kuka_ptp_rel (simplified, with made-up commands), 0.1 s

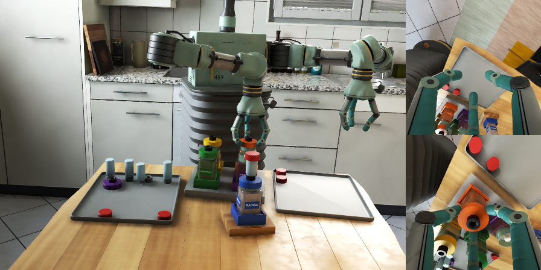R joints 96 14 -100 111 -116 96 -103, 385 0 145, 0 0 -100, 99 -17 0, 51, tips 0 -33 146, 29 16 146, -29 17 146. L joints 90 59 -82 107 -129 123 51, 441 334 209, 0 0 -100, 71 71 0, 49, tips 0 33 147, 28 -16 147, -28 -16 146. Torso joints 335. Base. Camera 1587 -380 525, -94 18 -28, 18 98 4

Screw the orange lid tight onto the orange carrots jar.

R: PTP_REL {A1 -0.98, A2 0.09, A3 1.17, A4 -0.03, A5 -1.32, A6 1.67, A7 10.97}
R: GRIP(36.2)
L: GRIP(48.8)
